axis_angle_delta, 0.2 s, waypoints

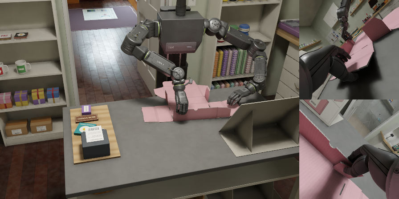R 583 -75 59, 0 0 -100, 99 10 0, 8, tips 11 27 104, 17 49 105, 3 47 105, -11 46 101, -23 45 92. L 489 236 31, 17 -47 -87, -30 82 -50, 47, tips 13 -11 105, 18 -70 106, 3 -71 105, -10 -71 102, -22 -70 93. Base. Camera 1923 -443 975, -85 12 -52, 13 99 1

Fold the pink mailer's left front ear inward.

right position: 0.0 0.0 -0.1; gripper: 1.4; thumb: 0.1 -0.4 0.0; index: 0.0 0.4 0.0; middle: 0.0 0.5 0.0; ring: 0.0 0.5 0.0; little: 0.0 0.5 0.0
left position: 0.0 0.0 0.0; rotation: 0.45 -0.59 -0.67 0.6; gripper: 4.5; thumb: 0.0 -0.2 0.0; index: 0.0 0.1 0.0; middle: 0.0 0.0 0.0; ring: 0.0 0.1 0.0; little: -0.1 -0.3 -0.2
base: 0.0 0.0 0.0
